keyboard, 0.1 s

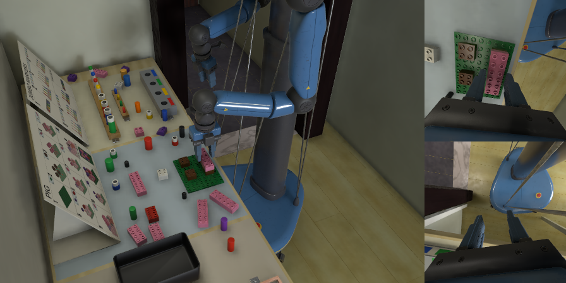R -15 968 1456, 14 98 13, 68 0 -73, 46. L -22 997 1052, 0 100 0, 92 0 38, 38. Base. Camera 1056, 0 67 75, 100 0 0

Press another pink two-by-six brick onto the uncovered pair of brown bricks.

L> d6 r8 s18 q3 z6
